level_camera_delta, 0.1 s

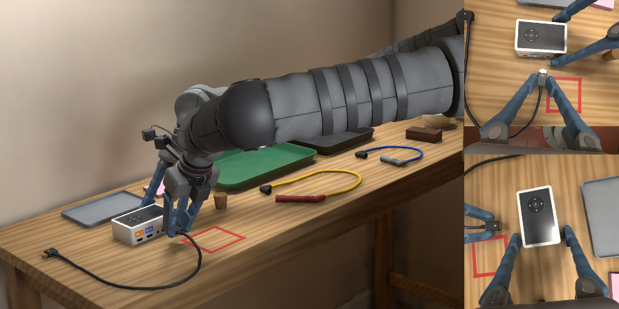R -192 638 1541, -37 87 -34, -68 0 73, 97. L -148 617 1432, -30 87 39, 80 0 60, 19. Camera 663, -2 31 95, 100 6 0

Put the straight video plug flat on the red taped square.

R500496500 L545497511498521498481
